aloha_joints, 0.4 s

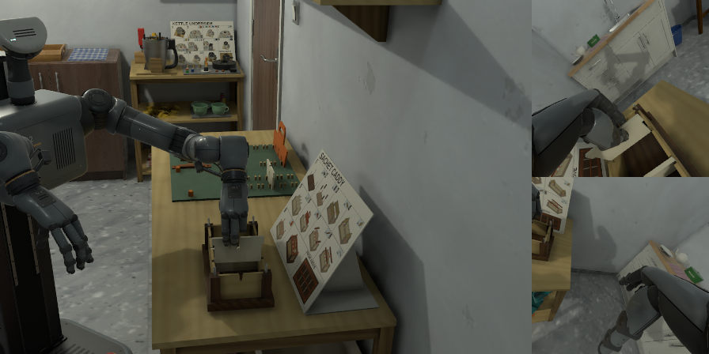R joints 25 65 5 124 62 -98 35, 535 -336 273, 0 0 -100, 100 0 0, 96, tips 17 -13 122, 29 106 123, 6 107 125, -18 107 121. L joints 58 37 -38 87 69 -71 -6, 673 51 156, 2 -3 -100, -59 81 -4, 1, tips 17 -38 124, 24 -56 125, 6 -56 125, -14 -43 56. Torso joints 541. Base. Camera 1363 -1011 879, -45 80 -40, 87 49 2
[1.013, 0.641, -0.662, 1.521, 1.210, -1.242, -0.108, 0.01, 0.017, -0.038, 0.124, 0.024, -0.056, 0.125, 0.006, -0.056, 0.125, -0.014, -0.043, 0.056, 0.437, 1.137, 0.082, 2.167, 1.084, -1.704, 0.615, 1.00, 0.017, -0.013, 0.122, 0.029, 0.106, 0.123, 0.006, 0.107, 0.125, -0.018, 0.107, 0.121, 0.541, 0.000, 0.000, 0.000]

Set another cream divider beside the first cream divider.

[0.941, 0.625, -0.697, 1.522, 1.145, -1.164, -0.111, 0.00, 0.018, -0.051, 0.119, 0.024, -0.049, 0.122, 0.006, -0.050, 0.123, -0.014, -0.043, 0.056, 0.437, 1.137, 0.083, 2.168, 1.084, -1.704, 0.616, 1.00, 0.017, -0.013, 0.122, 0.029, 0.106, 0.124, 0.006, 0.107, 0.125, -0.018, 0.107, 0.121, 0.541, 0.000, 0.000, 0.000]
